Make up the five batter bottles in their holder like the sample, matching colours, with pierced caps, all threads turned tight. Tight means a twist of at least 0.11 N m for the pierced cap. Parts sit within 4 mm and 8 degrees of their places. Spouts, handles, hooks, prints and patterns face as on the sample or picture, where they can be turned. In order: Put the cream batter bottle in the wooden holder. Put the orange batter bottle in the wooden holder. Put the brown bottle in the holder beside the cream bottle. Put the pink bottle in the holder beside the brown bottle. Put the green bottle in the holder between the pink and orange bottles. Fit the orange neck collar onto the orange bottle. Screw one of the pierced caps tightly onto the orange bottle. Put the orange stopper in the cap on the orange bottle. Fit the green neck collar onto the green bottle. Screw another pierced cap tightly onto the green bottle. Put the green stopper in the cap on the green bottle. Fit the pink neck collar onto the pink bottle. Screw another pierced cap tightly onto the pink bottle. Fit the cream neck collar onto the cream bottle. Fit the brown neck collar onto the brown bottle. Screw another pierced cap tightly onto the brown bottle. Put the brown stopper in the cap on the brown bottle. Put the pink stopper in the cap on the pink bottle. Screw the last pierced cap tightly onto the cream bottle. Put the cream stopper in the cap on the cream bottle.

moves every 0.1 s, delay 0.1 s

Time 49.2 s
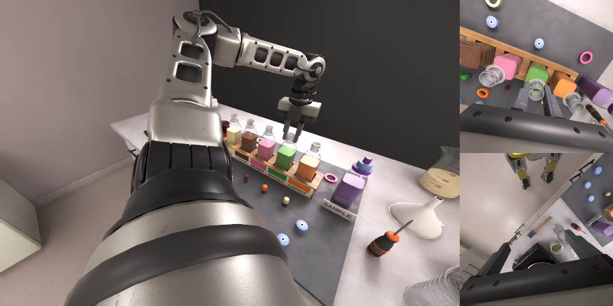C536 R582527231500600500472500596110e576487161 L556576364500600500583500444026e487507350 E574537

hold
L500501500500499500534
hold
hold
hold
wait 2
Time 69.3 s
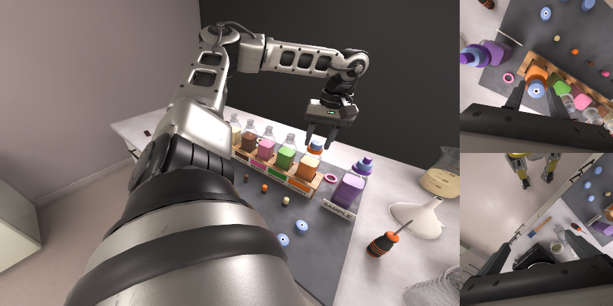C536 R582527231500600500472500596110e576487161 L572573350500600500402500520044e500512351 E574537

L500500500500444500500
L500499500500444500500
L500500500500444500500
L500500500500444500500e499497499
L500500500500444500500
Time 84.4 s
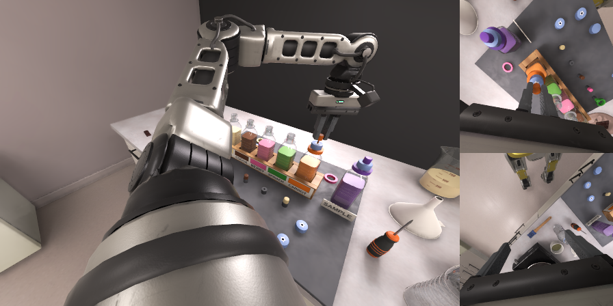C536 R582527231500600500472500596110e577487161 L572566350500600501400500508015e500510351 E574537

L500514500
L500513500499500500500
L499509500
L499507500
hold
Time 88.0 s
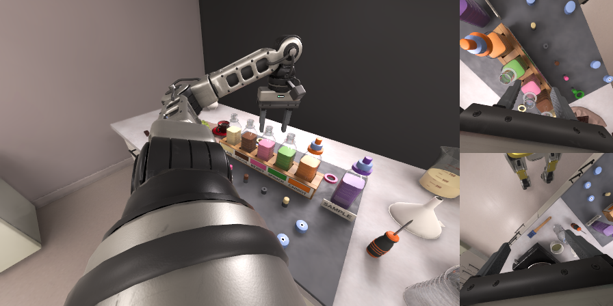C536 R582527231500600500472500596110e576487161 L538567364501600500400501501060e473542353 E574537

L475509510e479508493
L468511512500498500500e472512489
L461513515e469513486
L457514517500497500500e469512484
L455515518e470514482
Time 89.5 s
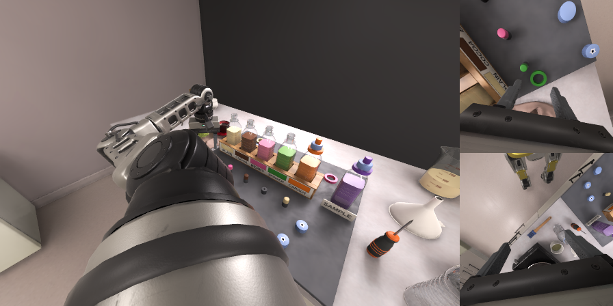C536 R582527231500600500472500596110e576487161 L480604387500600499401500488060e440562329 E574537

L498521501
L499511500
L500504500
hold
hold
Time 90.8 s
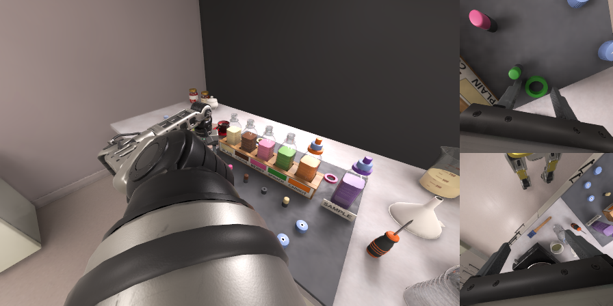C536 R582527231500600500472500596110e576487161 L480615387500600500401500487060e440566327 E574537

L501503500
hold
hold
L500499500500500500460
L500499500500500500460
L500500500500500500460
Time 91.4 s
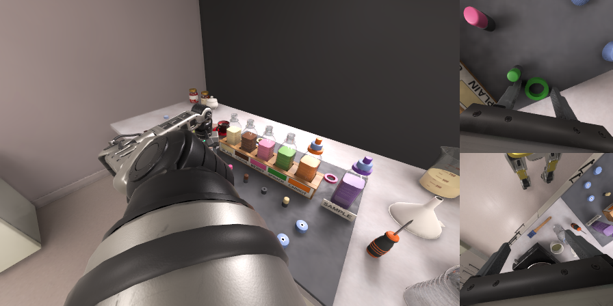C536 R582527231500600500472500596110e576487161 L480616387500600500401500487046e440566327 E574537

L500500500500500500490
L500499500500500500490
L500492500500498500490
L501482499500495500500
L505468498500491500500
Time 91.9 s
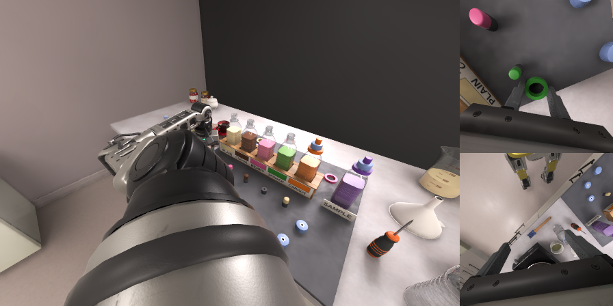C536 R582527231500600500472500596110e576487161 L480612387500600500401500483044e440565327 E574537

L510456497500486500500
L519452495500483500500
L526454492499482500500
L533458490499482500500
L539463489500482500500
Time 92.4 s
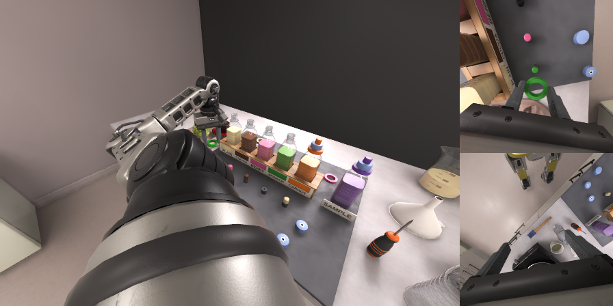C536 R582527231500600500472500596110e576487161 L491588383500600500411500455044e445560335 E574537

L544469488500482500500e518480522
L546473487499482500500e519475522
L547475486499482500500e523475522
L548475486500482500500e527476521
L548476486500482500500
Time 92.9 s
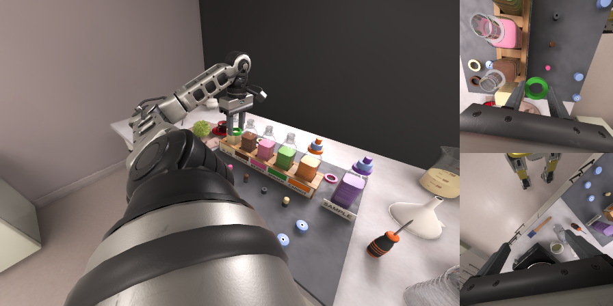C536 R582527231500600500472500596110e576487161 L516573376499600500430499428044e458548347 E574537

L548476486500482499500
L548476486500482499500
L549477486500482500500
L550481485500482500500
L549487485500482499500e536469505
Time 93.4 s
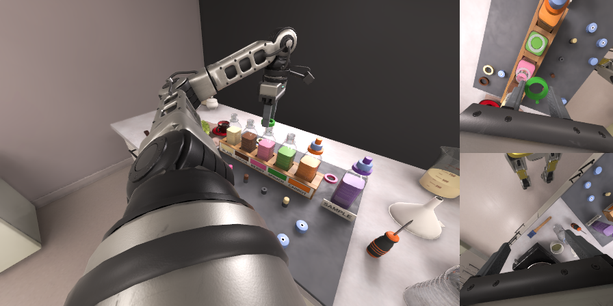C536 R582527231500600500472500596110e576487161 L542561368499600500458499409044e478534355 E574537

L541500488500484499500e526473501
L531512492500486499500
L517515496500490499500
L506512498500495500500
L501507499
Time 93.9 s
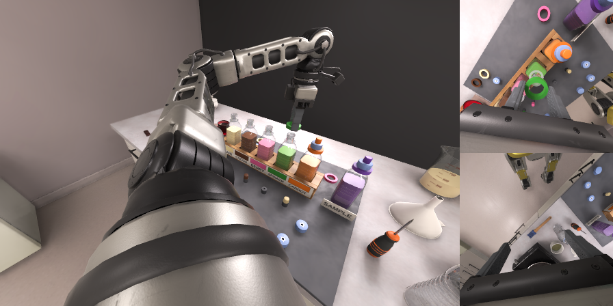C536 R582527231500600500472500596110e576487161 L556564364500600500478500402044e487525355 E574537

hold
hold
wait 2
L500505501
L500509501
L500513501
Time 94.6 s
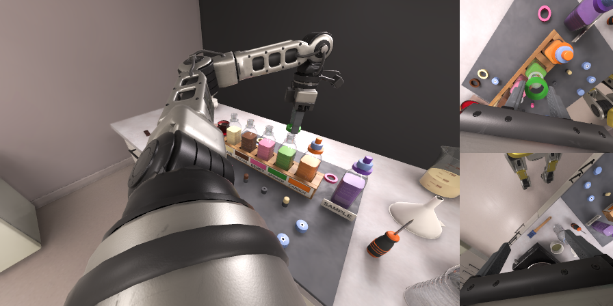C536 R582527231500600500472500596110e576487161 L557566364500600500478500402044e487526355 E574537

L500515501
L500516500
L499515500
L500513500
L500510500
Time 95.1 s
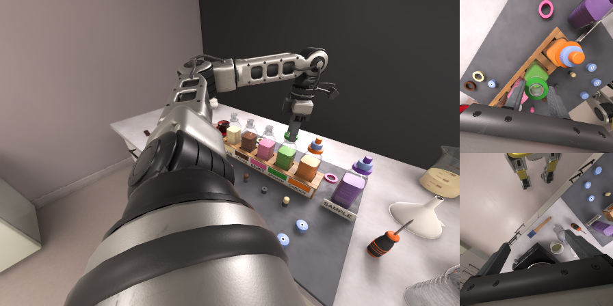C536 R582527231500600500472500596110e576487161 L556574364499600500478500402044e486528355 E574537

L500506500
hold
hold
hold
L500502500500500500515
hold
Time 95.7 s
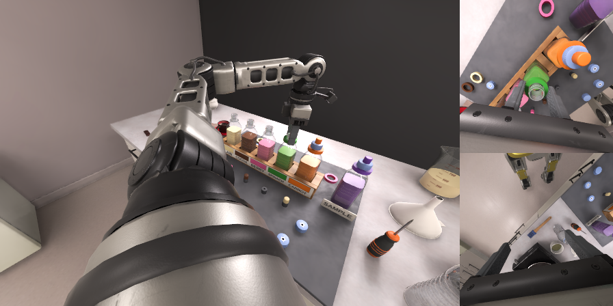C536 R582527231500600500472500596110e576487161 L557576364500600500478500402044e485528355 E574537

hold
hold
L499494500500499500500
L499487500500497500500
L493478500500492500500
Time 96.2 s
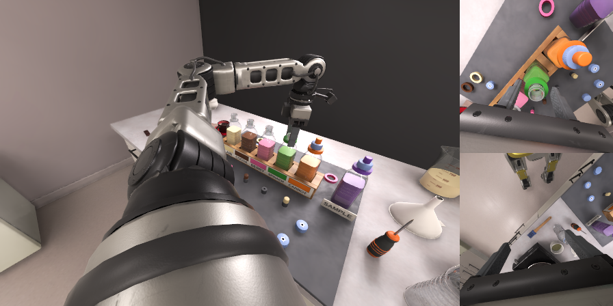C536 R582527231500600500472500596110e576487161 L556575364500600500479500402059e485528355 E574537

L482470499500487500500
L468474498500483500500
L455490498500481500500
L452506498500482500500
L458514498500485500500e467536490
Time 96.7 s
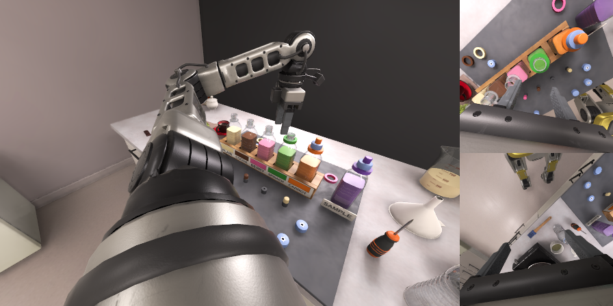C536 R582527231500600500472500596110e576487161 L541565364500600500507500400059e473540354 E574537

L463516498500486501500e469522488
L459518498500484501500e463518483
L453521498500482501500e460519478
L450523498500481501500e457521472
L450523498500481500500e460521468
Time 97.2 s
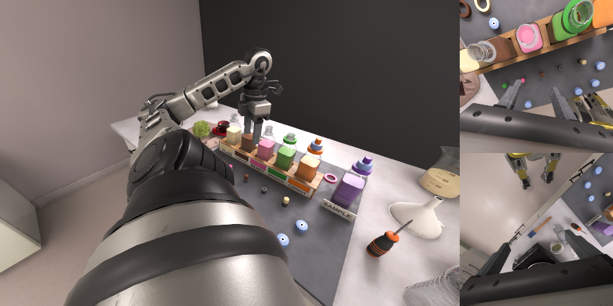C536 R582527231500600500472500596110e576487161 L518575362500600500537500407059e452552343 E574537

L451523498500481500500e464521465
L451523497499481501500e468521463
L451523497499481501500e471518461
L451523498500481500500
L451523498500481500500
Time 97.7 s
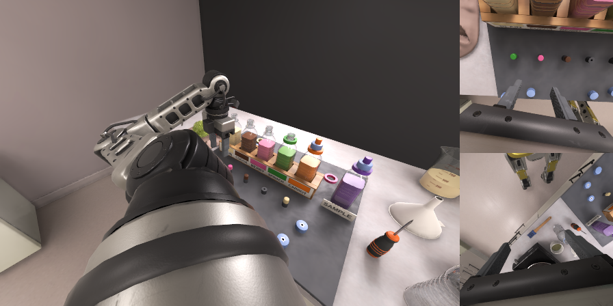C536 R582527231500600500472500596110e576487161 L491588361500600500567500426059e435563322 E574537

L451523497500481500500
L451525498500481501500
L452526498500481501500e491514462
L458527498500482500500e496515468
L467527498500484500500e498512474
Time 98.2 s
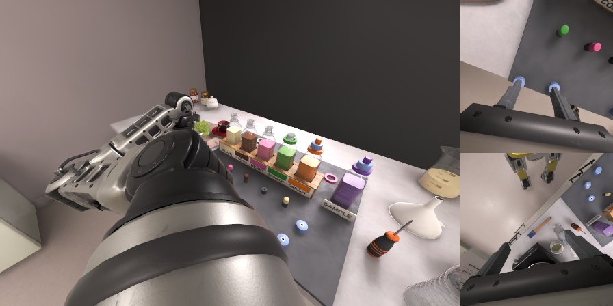C536 R582527231500600500472500596110e576488161 L465601360500600500589500455059e428570301 E574537

L478522499500489501500
L490514500500494501500
L497507500501497500500
hold
L500500500500500500500
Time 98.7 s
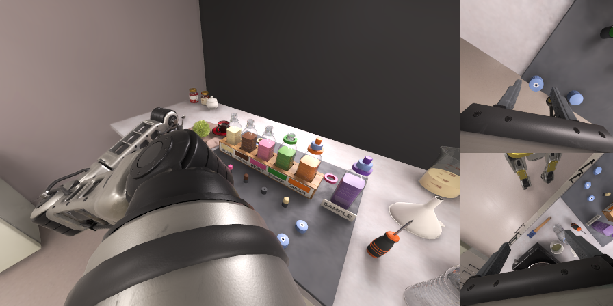C536 R582527231500600500472500596110e576487161 L456610360500600500595500469059e428572296 E574537

hold
hold
hold
L500506500
L501512500
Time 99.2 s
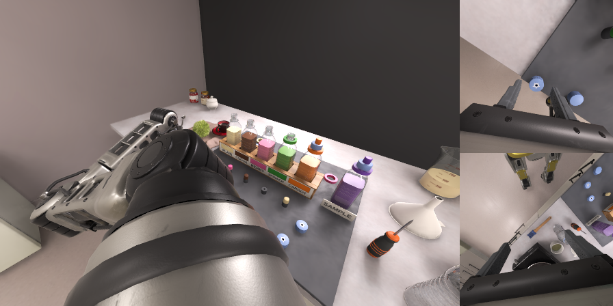C536 R582527231500600500472500596110e576487161 L456610360500600500595500468059e428572296 E574537

L501514500
L500512500
L500508500
hold
hold
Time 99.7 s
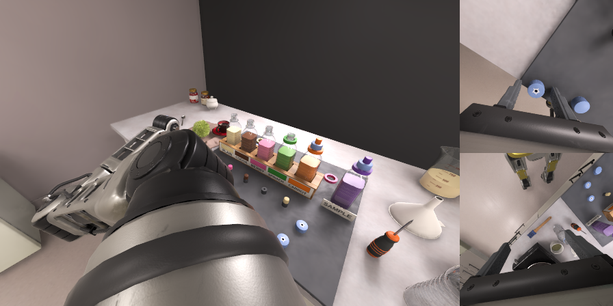C536 R582527231500600500472500596110e576487161 L457616360500600500595500468059e428574295 E574537

hold
L500500500500500500460
L500500500500500500460
L500500500500500500460
L500500500500500500468
hold
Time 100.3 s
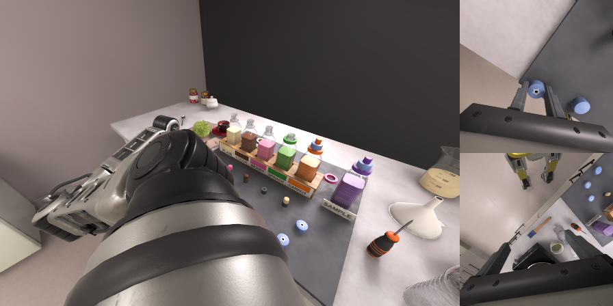C536 R582527231500600500472500596110e576487161 L457616360500600500595500468032e428574295 E574537

hold
L500495500500499500500
L502488500500497500500
L509478500500494500500
L521469501500490500500
L532465502500486500500
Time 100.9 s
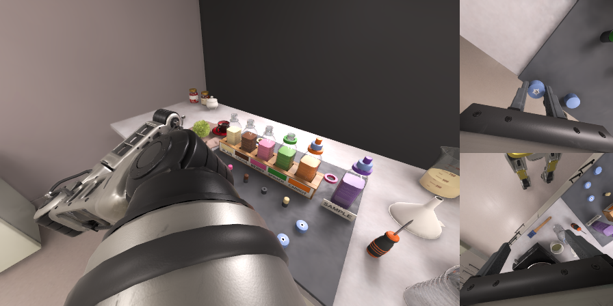C536 R582527231500600500472500596110e576487161 L461607360500600500597500477032e429573299 E574537

L541467502500484500500
L545470502499484500500e509488538
L547473502499484500500e508477541
L548475502500484500500e511475541
L549475502500483500500e517477542
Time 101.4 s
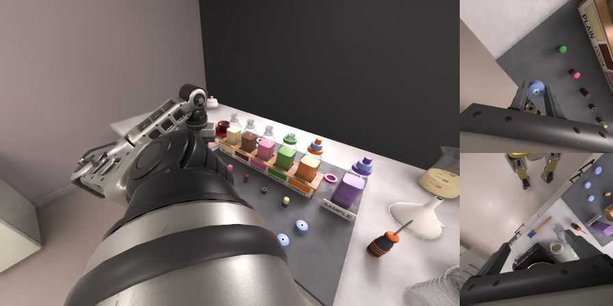C536 R582527231500600500472500596110e576487161 L485591361499600500600501506032e434565319 E574537

L549475502500483499500e522477542
L549476502500483499500e526478540
L549476502500484499500e531479538
L549475503500484500500e534476536
L549476503500483500500e538476533
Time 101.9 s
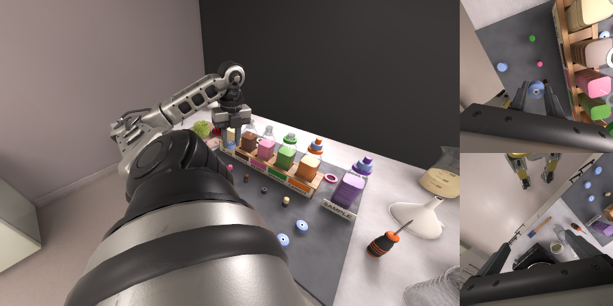C536 R582527231500600500472500596110e576487161 L512577362500600500593500536032e450552341 E574537

L549476502500483500500e541477529
L549475502500484499500e544476525
L549475502500484499500
L549477502500484500500
L550480502500484500500
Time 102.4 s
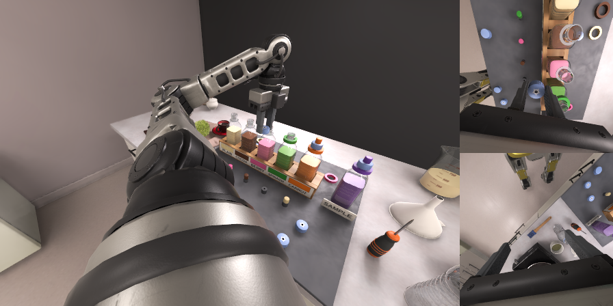C536 R582527231500600500472500596110e576487161 L538564363499600499578501562032e473537354 E574537

L548487502501485499500e538466505
L542497502501486499500e529468501
L529504502501489499500
L514509501500494499500
L504508501
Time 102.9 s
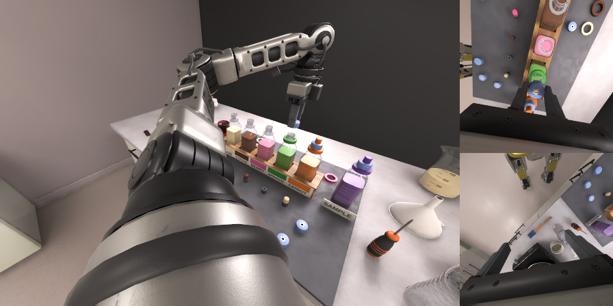C536 R582527231500600500472500596110e576487161 L557562364500600500563500578032e487524355 E574537

L500504501500499500500
hold
hold
hold
hold
L499505500
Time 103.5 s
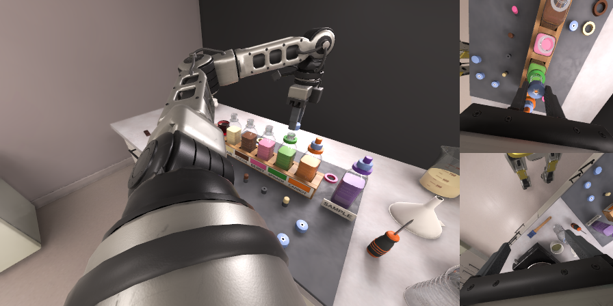C536 R582527231500600500472500596110e576487161 L557563364500600500562500579032e487524355 E574537

L498511500
L499515501
L500515501
L500514500
L500512500
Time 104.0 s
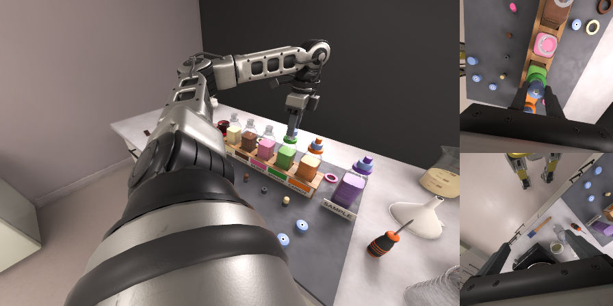C536 R582527231500600500472500596110e576487161 L556570364500600500562500578032e486527355 E574537

L500507500
hold
L500502500
hold
L500502500500504500500
L500502500500523500500
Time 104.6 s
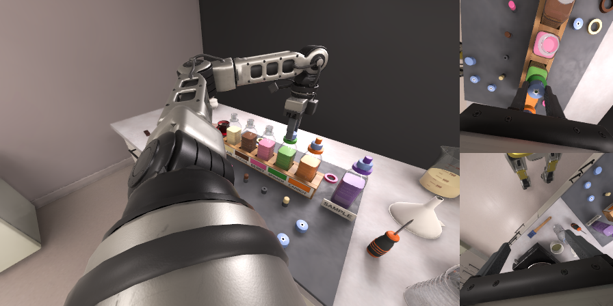C536 R582527231500600500472500596110e576487161 L556571364500600500564500577032e486527355 E574537

L500502500500544500500
L500502500500554500500
L500502500500557500500
L500502500500557500500
L500502500500557500500
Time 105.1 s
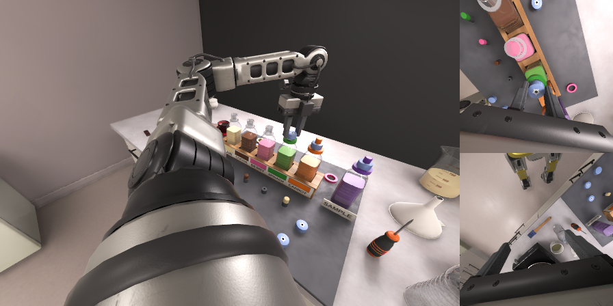C536 R582527231500600500472500596110e576487161 L556572364500600500600500495032e485527355 E574537

L500502500500557500500
L499502500500557500500
L499502500500556501500e500505501
L499502500500556501500
L499502500500557501500
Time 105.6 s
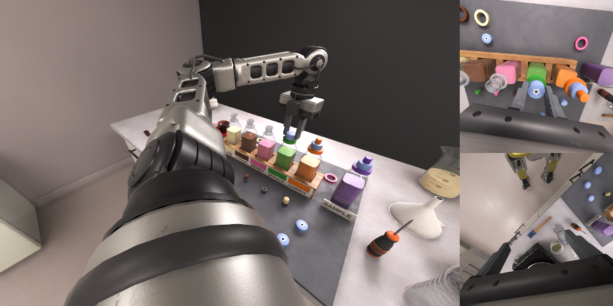C536 R582527231500600500472500596110e576487161 L557572364500600500547500412032e485528355 E574537

L499502500500557501500
L499502500500557501500
L499502501500557501500
L499502501500557501500
L499502501500556501500
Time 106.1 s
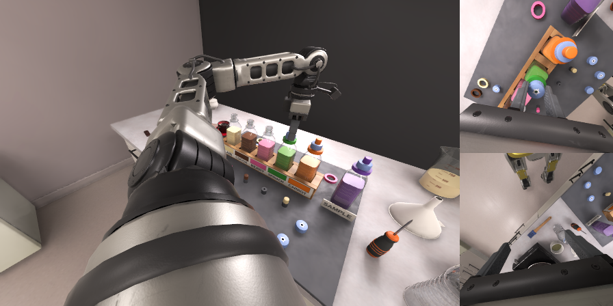C536 R582527231500600500472500596110e576487161 L557572364501600500447500415032e485527355 E574537

L499502501500556501500
L499502501500557501500
L499502501500557500500
L499502501500557500500
L500502501501557500500
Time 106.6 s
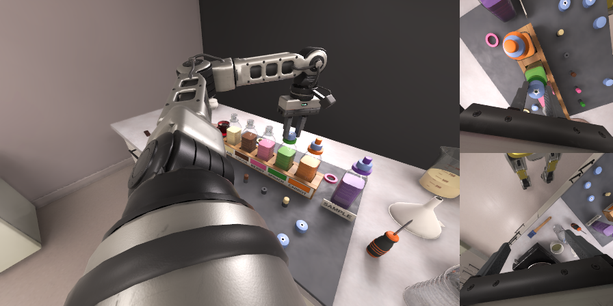C536 R582527231500600500472500596110e577487161 L556572364500600499400500503032e485527355 E574537

L500502501501557500500
L500502501500556500500
L500502501500554500500e500502500
L500502501501544500500
L500502501501531500500
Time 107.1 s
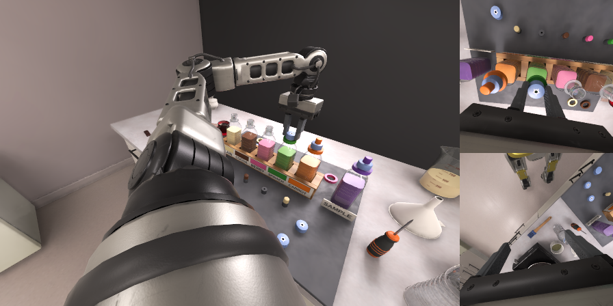C536 R582527231500600500472500596110e576487161 L556572364500600500445500583032e485527355 E574537

L501502501500517500500
hold
hold
L500502501500500500512
hold
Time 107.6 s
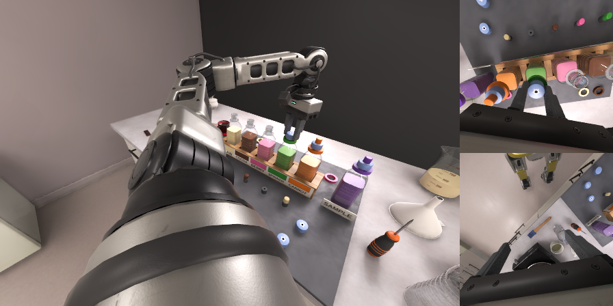C536 R582527231500600500472500596110e576487161 L556572364500600500458500591032e485526355 E574537

hold
hold
L500499500501497500500
L501499500501477500500
L501500500500456500500
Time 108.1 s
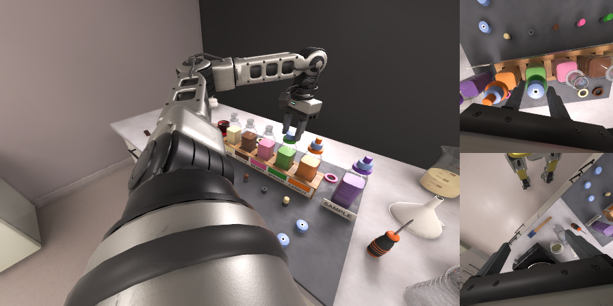C536 R582527231500600500472500596110e576487161 L556573364500600500446500584044e485526355 E574537

L500500500500446500500e501504501
L499500500500444500500
L499500500500444500500
L501499500500444500500
L500500500500444500500
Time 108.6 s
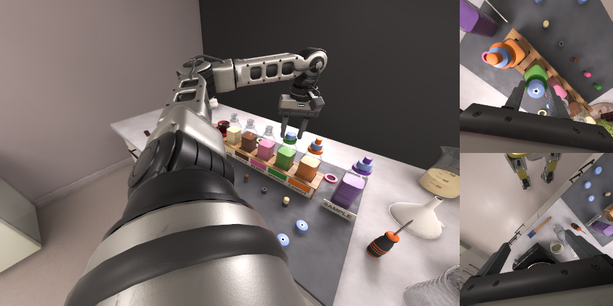C536 R582527231500600500472500596110e576487161 L556573364500600500400500497044e486527355 E574537

L500500500500444500500
L500500500500444500500
L500500500500444500500
L500500500500444500500
L500500500500444500500e499502500
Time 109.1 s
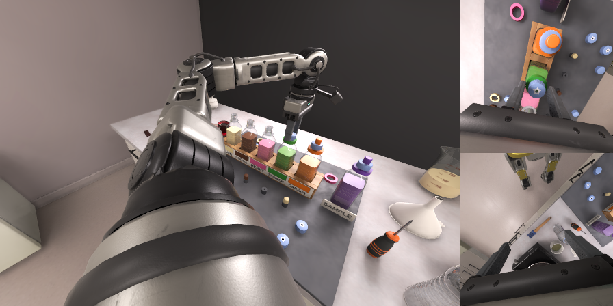C536 R582527231500600500472500596110e576487161 L556573364500600500452500412044e485526355 E574537

L500500500501445500500
L500500500500444500500
L501499500500444500500
L500500500500444500500
L500500500500444500500e501504501
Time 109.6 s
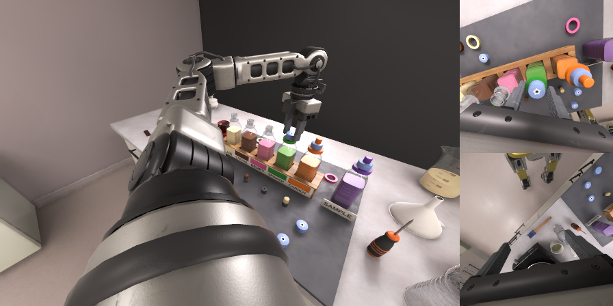C536 R582527231500600500472500596110e576487161 L556572364500600500551500414044e485525355 E574537

L500500500500444500500
L499501500500444500500
L500500500500444500500
L500499500500444500500
L500500500500444501500
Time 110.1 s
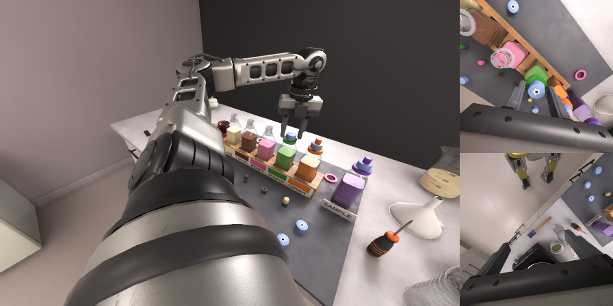C536 R582527231500600500472500596110e576487161 L556573364500600500600500501044e485527355 E574537

L500500500500444501500
L500500500500444500500
L500499500500444500500e499501500
L500500500500448500500
L500501500500467500500
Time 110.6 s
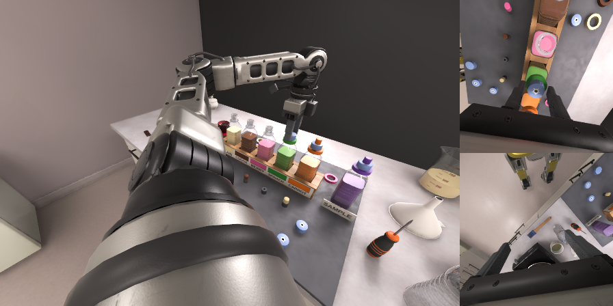C536 R582527231500600500472500596110e576487161 L556573364500600500552500585044e485526355 E574537

L500500500500488500500
hold
L500500500500500500500
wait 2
L500500500500500500483
hold
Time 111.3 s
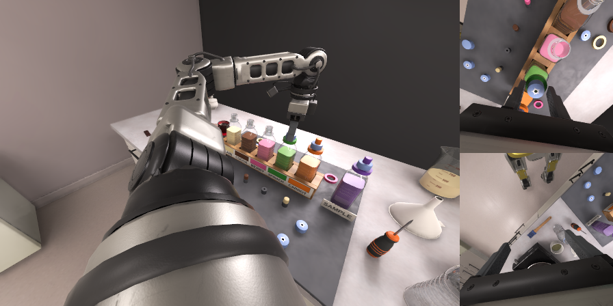C536 R582527231500600500472500596110e576487161 L556573364500600500542500591044e485526355 E574537

hold
hold
L500500500500504500500
L500500500500523500500
L500500500500544500500
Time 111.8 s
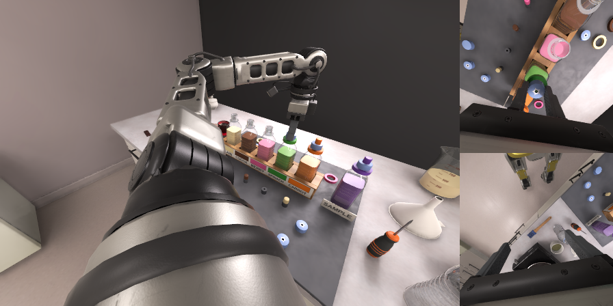C536 R582527231500600500472500596110e576487161 L556573364500600500548500588032e485526355 E574537

L500500500500554500500
L500500500500556500500e502504501
L500500500500556500500
L500500500500556500500
L500500500500556500500
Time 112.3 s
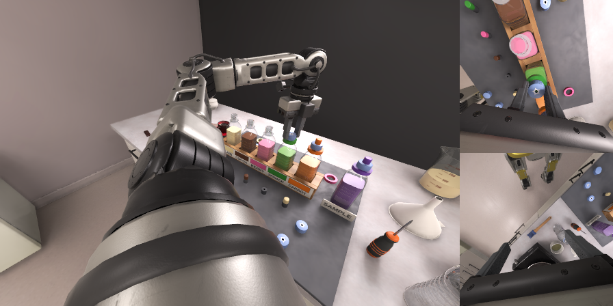C536 R582527231500600500472500596110e576487161 L556573364500600500600500508032e485527355 E574537

L500500500500556500500
L500500500500556500500
L500500500500556500500
L500500500500556500500
L500500500500556500500e499502500
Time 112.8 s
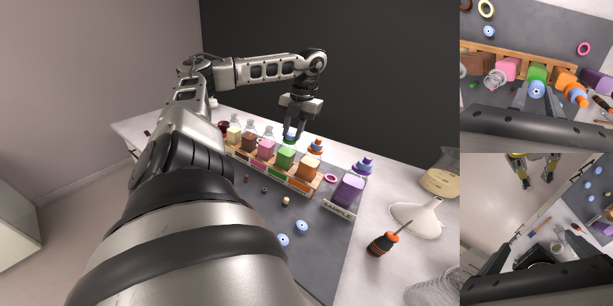C536 R582527231500600500472500596110e576487161 L556573364500600500557500418032e485526355 E574537

L500500500500556500500
L500500501500556500500
L500500501500556500500
L500500500500556500500
L500500500500556500500e501505501
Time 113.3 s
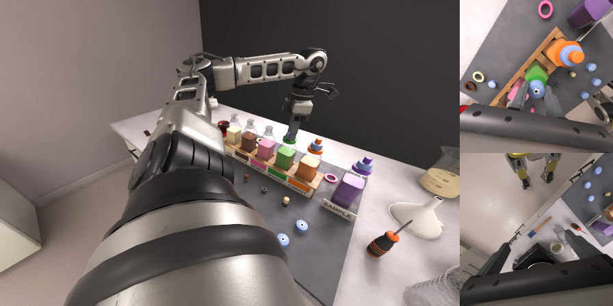C536 R582527231500600500472500596110e576487161 L556573364500600500458500409032e485526355 E574537

L500500500500556500500
L499500501500557500500
L500500500500557500500
L500500500500557500500
L500500500500557500500
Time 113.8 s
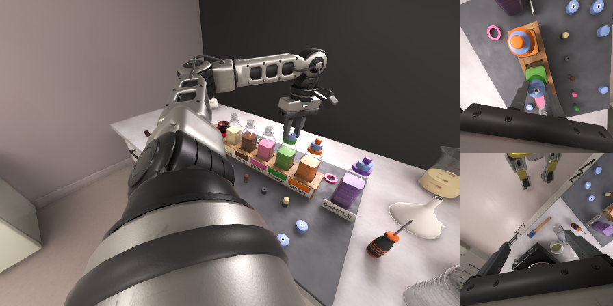C536 R582527231500600500472500596110e576487161 L556573364500600500401500489033e485527355 E574537

L500500500500557500500
L500500500499556500500
L500500500500552500500
L500500500500544500500
L500500500500527500500
